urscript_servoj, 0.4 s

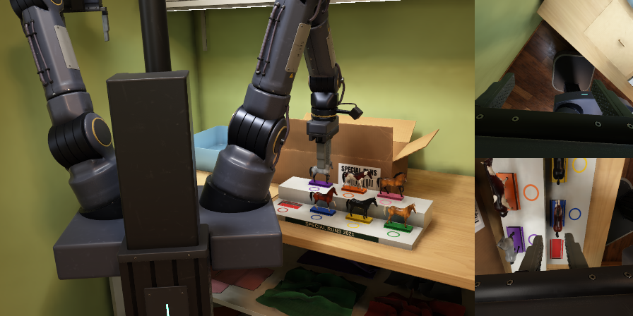R joints 28 -5 -14 133 -25 40 95, 220 -391 159, 1 0 -100, -86 51 -1, 31. L joints -12 19 0 50 -22 113 5, 456 265 504, 0 0 -100, 0 -100 0, 110. Torso joints 566. Base. Camera -997 -123 565, 95 -3 -30, -4 -100 -4
servoj([0.4877, -0.0928, -0.2530, 2.3203, -0.4289, 0.7063, 1.6656]) # right
rq_move(184) # right
servoj([-0.2150, 0.3397, 0.0087, 0.8776, -0.3760, 1.9788, 0.0823]) # left
rq_move(0) # left
set_torso([0.566])
set_base([0.000, 0.000, 0.0000])

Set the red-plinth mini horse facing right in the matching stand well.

servoj([0.3720, -0.1255, -0.2155, 2.0807, -0.3693, 1.0066, 1.1711]) # right
servoj([-0.2146, 0.3406, 0.0086, 0.8766, -0.3758, 1.9787, 0.0820]) # left
set_base([0.000, 0.000, 0.0001])
